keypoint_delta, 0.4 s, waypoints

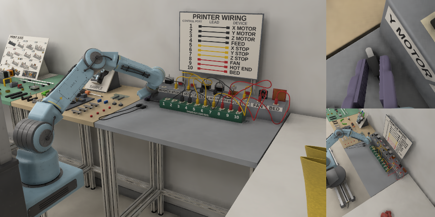R -84 545 1680, -23 74 63, 80 -23 56, 17. Base. Camera 1419, 0 34 94, 100 1 0

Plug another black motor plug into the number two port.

R502520480492468531495485512 B500500500
